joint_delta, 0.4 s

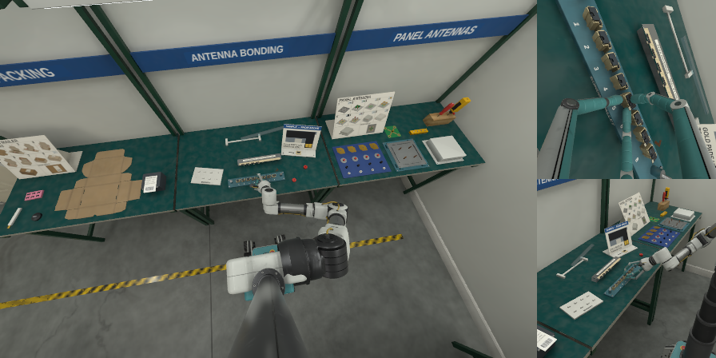R joints 30 34 -80 110 -9 -67 136, 556 -29 33, 70 13 -70, 50 -79 36, 15, tips 0 -14 199, 13 7 200, -11 7 199. Torso joints 458. Base. Camera 37 -16 1161, 41 -6 -91, -16 -99 0

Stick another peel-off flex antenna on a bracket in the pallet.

R488512494513460502518499t500500500i499500500m499500500 B500500500
